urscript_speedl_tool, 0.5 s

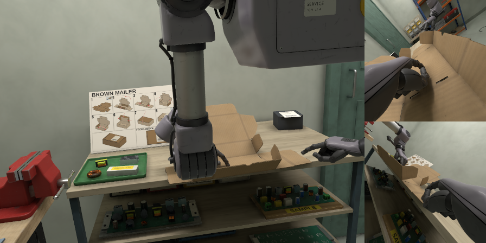R 444 407 853, -39 83 39, -60 -55 58, 0, tips 32 78 94, 26 110 122, 5 40 64, -11 37 59, -27 36 54. L 70 421 899, 19 98 4, -95 19 -25, 0, tips 33 -78 95, 27 -111 121, 5 -40 64, -11 -37 59, -27 -36 54. Base. Camera 1268, -2 25 97, 100 8 0

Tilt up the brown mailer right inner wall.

speedl(in_tool([0.004, -0.080, 0.096, -0.15, -0.24, 0.35]), a=5) # right
rq_move(255) # right
set_thumb([0.000, 0.000, 0.000]) # right
set_index([0.000, 0.000, 0.000]) # right
set_middle([0.000, 0.000, 0.000]) # right
set_ring([0.000, 0.000, 0.000]) # right
set_little([0.000, 0.000, 0.000]) # right
speedl(in_tool([0.000, 0.000, 0.000, 0.00, 0.00, 0.00]), a=5) # left
rq_move(255) # left
set_thumb([0.000, 0.000, 0.000]) # left
set_index([0.000, 0.002, -0.002]) # left
set_middle([0.000, 0.000, 0.000]) # left
set_ring([0.000, 0.000, 0.000]) # left
set_little([0.000, 0.000, 0.000]) # left
set_base([0.000, 0.000, 0.000])
